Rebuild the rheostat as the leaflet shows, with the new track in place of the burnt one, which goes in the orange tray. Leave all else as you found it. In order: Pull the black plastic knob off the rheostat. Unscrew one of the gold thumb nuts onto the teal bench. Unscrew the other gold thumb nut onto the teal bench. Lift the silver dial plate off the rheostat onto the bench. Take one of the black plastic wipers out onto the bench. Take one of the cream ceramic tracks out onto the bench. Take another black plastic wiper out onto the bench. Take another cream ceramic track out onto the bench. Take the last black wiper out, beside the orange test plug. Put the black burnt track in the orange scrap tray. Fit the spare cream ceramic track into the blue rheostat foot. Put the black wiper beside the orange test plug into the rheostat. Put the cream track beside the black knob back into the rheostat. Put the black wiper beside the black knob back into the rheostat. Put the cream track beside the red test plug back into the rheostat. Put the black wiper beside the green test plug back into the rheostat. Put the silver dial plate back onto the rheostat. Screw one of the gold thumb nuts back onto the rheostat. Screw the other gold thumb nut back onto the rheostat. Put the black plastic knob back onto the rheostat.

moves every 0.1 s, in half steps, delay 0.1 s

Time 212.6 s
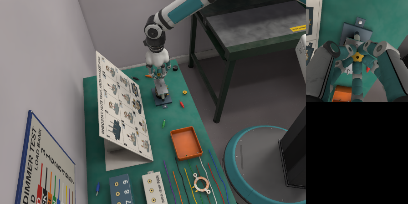C552 R494694438500600500591500458015t500485647i516495647m510513646r491513647l486496647e578576419

R507498502500502500500i489506494l511500495
R521498506500514500500
R540498514501528502500
R560498523500534503500i489505494m494490494l510502494
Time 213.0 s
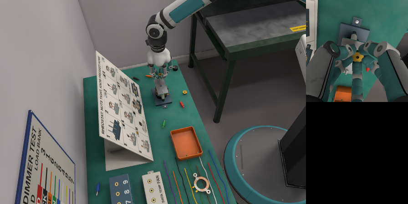C552 R497694439500600500588500452015t500484647i516496647m509513646r491513647l486495647e578574419

R577502528500534500500
R584516530500532500500
R580532528500532500500
R563550521500534500500
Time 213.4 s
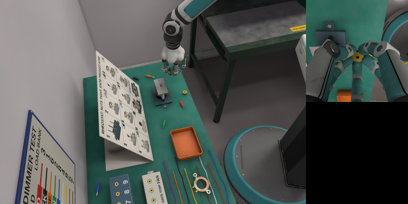C552 R513697444499600500573501431015t500485647i516495647m510513646r491513647l486496647e585566422

R543562514500532500500
R523566507500532500500
R510560502500530500500
R503550500500518500500
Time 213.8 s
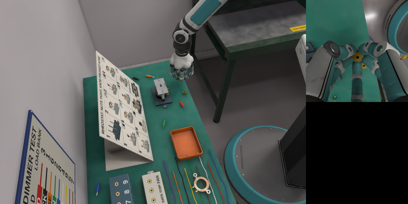C552 R521712447500600500551501414015t500485647i516495647m510513646r491513647l486496647e583570426

R501540502
R501530502
R503522500
Ri488505493l510501495
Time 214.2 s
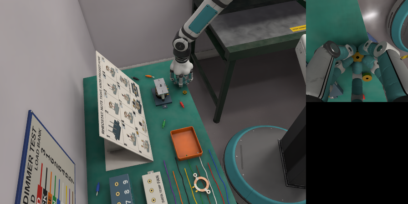C552 R521720447500600500549500413015t500485647i516495647m510513646r491513647l486496647e580576427

hold
Ri488504494m494492495r507490494l512503494
Rt500509495i487504493m493490494r508489493l513504493
Rt500507496i490503494m494492495r506491494l511503494
Rt500502499i496501498m498497498r502497498l504501498
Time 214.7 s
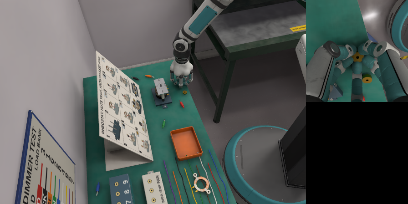C552 R521720447500600500549501413015t500485647i516495647m510513646r491512647l486497647e580576427

R503500500500502500500t500499500i501500500m500500499r500501500l500499500
Rt500499500m500501500l499499500
Rt500499500i501500500m500501500r500501500l499499500
Rt500499500i501500500m500501500r500501500l499499500
